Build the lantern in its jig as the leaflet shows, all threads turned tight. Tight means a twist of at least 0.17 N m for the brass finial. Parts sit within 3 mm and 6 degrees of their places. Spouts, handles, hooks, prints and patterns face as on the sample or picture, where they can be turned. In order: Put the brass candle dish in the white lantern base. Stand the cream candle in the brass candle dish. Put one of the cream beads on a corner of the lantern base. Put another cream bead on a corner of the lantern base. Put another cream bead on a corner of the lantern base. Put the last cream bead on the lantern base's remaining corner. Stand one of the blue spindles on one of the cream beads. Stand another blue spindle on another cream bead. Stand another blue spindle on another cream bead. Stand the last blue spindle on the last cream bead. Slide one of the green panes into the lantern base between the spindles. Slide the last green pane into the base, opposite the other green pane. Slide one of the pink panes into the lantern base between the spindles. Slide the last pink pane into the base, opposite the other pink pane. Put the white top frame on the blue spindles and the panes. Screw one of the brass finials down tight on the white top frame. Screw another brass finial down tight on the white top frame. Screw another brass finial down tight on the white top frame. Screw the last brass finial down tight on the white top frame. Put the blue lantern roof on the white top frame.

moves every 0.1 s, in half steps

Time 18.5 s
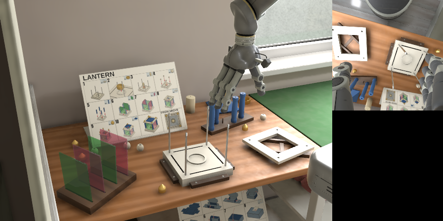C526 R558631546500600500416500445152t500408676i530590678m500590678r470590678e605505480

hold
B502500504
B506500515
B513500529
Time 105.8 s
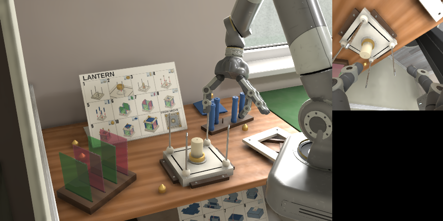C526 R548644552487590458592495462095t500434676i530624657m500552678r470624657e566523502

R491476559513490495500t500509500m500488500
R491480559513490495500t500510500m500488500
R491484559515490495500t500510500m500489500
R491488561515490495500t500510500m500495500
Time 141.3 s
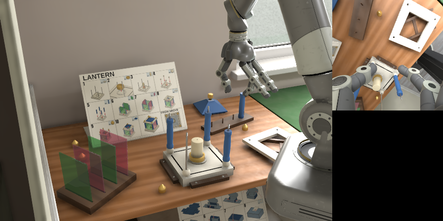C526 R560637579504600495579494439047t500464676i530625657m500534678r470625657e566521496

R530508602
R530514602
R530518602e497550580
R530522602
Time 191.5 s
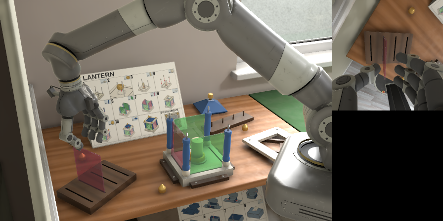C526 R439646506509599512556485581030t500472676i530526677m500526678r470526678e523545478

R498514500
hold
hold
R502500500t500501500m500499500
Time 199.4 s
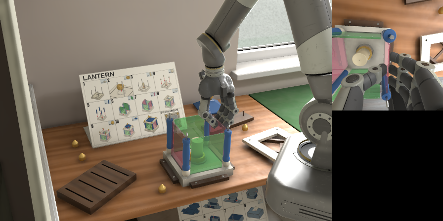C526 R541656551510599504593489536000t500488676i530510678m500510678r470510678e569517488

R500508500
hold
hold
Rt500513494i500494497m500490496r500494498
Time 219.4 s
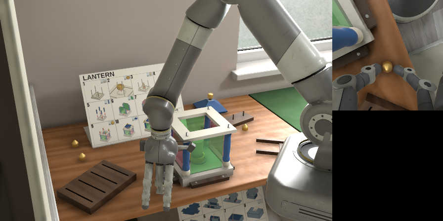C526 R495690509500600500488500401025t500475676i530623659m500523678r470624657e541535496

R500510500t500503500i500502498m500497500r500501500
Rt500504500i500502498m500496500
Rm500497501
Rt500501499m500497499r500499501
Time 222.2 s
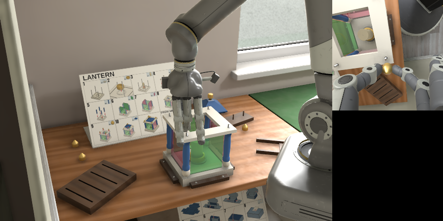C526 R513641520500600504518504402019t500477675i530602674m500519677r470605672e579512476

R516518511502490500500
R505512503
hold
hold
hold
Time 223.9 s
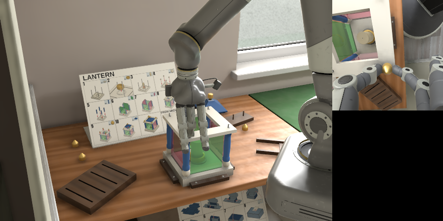C526 R514647521501600503519503402019t500477675i530602674m500519677r470605672e577513479

R500502500494524501500
R500500500496536503500
R500502500498562502500
R500502500498584500500
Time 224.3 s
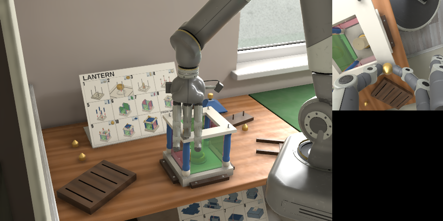C526 R514647521500600501488501401018t500478675i530603674m500519677r470605672e577513480

R500502500498594500500
R500502500500596500500
R500500500500596500500
R500502500500598500500
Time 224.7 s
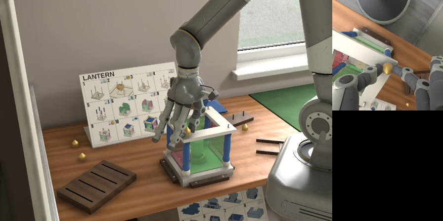C526 R514647521500600500425500433018t500478675i530603673m500520677r470605672e576513479

R500502500500598500500
R500500502500596500500
R500502502500596500500
R500502502500596500500
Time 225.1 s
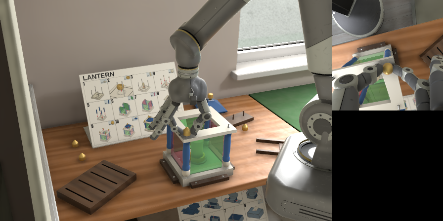C526 R514647521500600500400500501018t500478675i530603673m500520677r470605672e575513478

R500500502500596500500
R500502502500596500500
R502502502500596500500
R503500504500596500500
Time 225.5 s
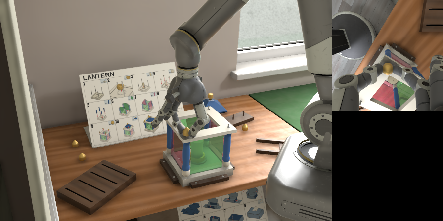C526 R514647521500600500427500568018t500478675i530603673m500520677r470605672e574513477

R502500502500596500500
R502502502500598500500
R504502501500596500500
R504500501500596500500
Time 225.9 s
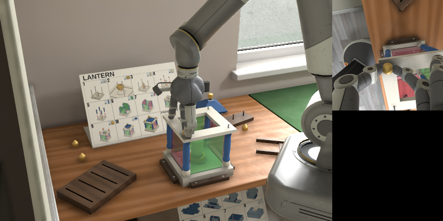C526 R514647521500600500483500598018t500478675i530603673m500520677r470605672e574513476

R504500501500596500500
R504502501500596500500
R504502499500598500500
R504500499500596498500
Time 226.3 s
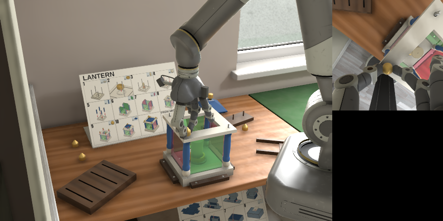C526 R514647521499600500561500579018t500478675i530603673m500519677r470605672e573513475

R504500499500596498500
R504502499500596500500
R504500499500596500500
R504500497500598500500
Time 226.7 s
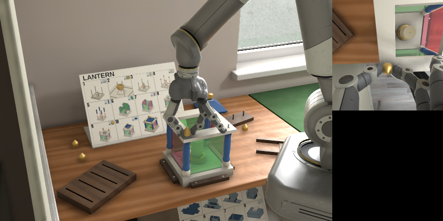C526 R514647521499600500598501518018t500478675i530603673m500519677r470605672e572513474

R502502498500600498500
R502500498500600498500
R502500498500600498500
R502500498500566500500
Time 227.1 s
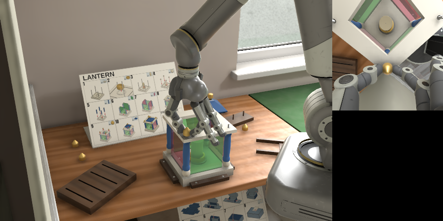C526 R514647521500600500583500445018t500478675i530603673m500519677r470605672e571513472

R502500498500526500500
hold
hold
hold
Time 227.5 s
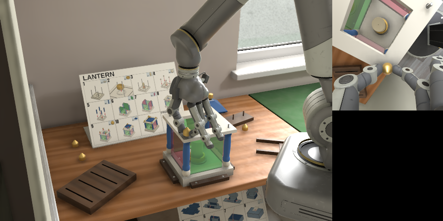C526 R514647521500600500576500435018t500478675i530603673m500519677r470605672e571513472

R502500498500496500500t500509497i500504498m500487496r500502499
R502500498500492500500t500503499i500501499m500496499r500501500
R502500498500484500500t500499500i500501500m500501500
R502500498500472500500t500498500i500499501m500502500
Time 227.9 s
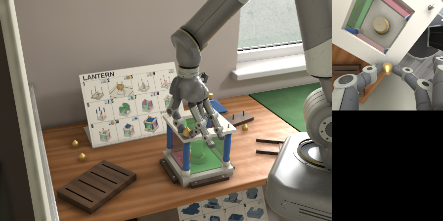C526 R514647521500600500579500438019t500477676i530604673m500520678r470606671e572513472

R500500498500444500500t500497500i500496503m500504500
R500500498500416498500t500497500m500504500
R500500500500404500500t500497500i500503498m500504500r500504497
R500500502500402500500
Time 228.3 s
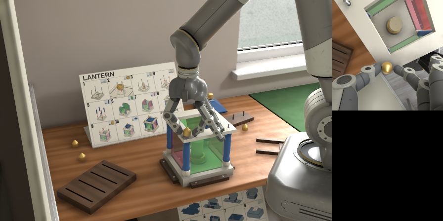C526 R514647521500600500600500491028t500473676i530600675m500524678r470605672e572513473

R502500502500402500500i500509494r500508494
R500500500500402500500i500513491m500501500r500510493
R500500500500402500500i500518487m500501500r500517487
R500498500498404500500i500516488
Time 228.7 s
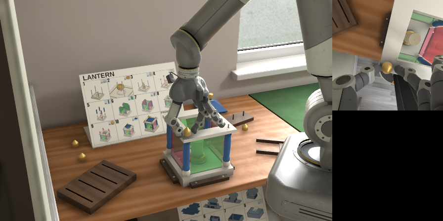C526 R514647521500600500579500561031t500472676i530609670m500525678r470611668e573513474

R500500500498404500500m500501500r500510492
R500500500500402500500i500505496
R500500500500402500500i500505496r500505496
R500500502500404500500r500505496
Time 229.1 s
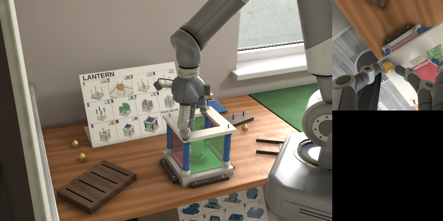C526 R514647521500600500516500599031t500472676i530616665m500526678r470617664e574513475

R500500502500404500500i500505496r500505496
R500500500500402500500i500505496r500505495
R500500500500402500500i500505496
R500500500500404500500i500505495r500504497
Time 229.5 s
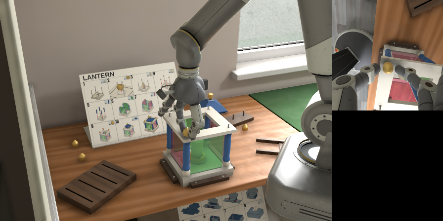C526 R514647521500600500445500584031t500472676i530621660m500526678r470621661e574513476

R500500500498404500500
R500498500498404500500
R500500502500404500500r500502498
R500500500500402500500
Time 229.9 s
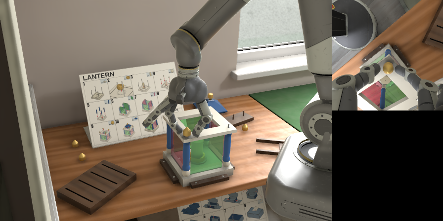C526 R514647521500600500406500534031t500472676i530624657m500526678r470624657e575513477

R500500500500402500500
R500500500500402500500
R500500500500404500500
R500500500500404500500
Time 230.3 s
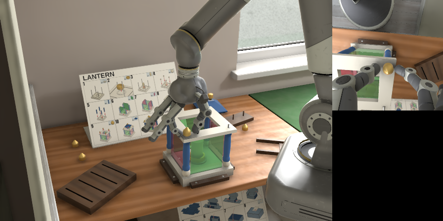C526 R514647521500600500412500452031t500472676i530624657m500526678r470625657e576513478

R500500500500404500500
R500500500500402500500
R500500500500402500500
R500500500500404500500
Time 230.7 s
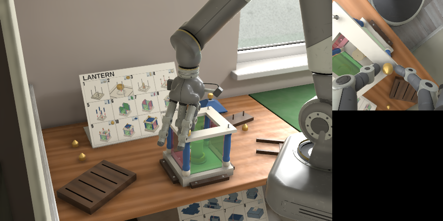C526 R514647521500600500459500409031t500472676i530624657m500526678r470625657e576513479

R500500500500404500500
R500500500500402500500
R500500500500402500500
R500500498500426500500
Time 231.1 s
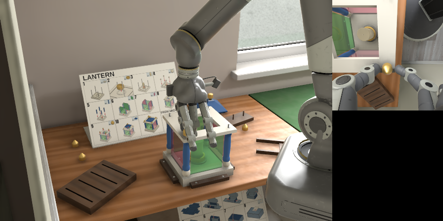C526 R514647521500600500541500409031t500472676i530624657m500526678r470625657e577513480

R500500500500466500500
R500500500500492500500
hold
hold
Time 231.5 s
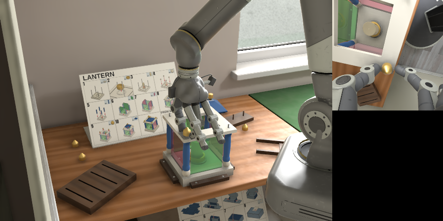C526 R514647521500600500554500416031t500472676i530624657m500526678r470625657e577513480

R500498500500504500500t500505500m500495500
R500498500500508500500
R500500500500514500500t500505500
R500500500500524500500t500502500m500495500
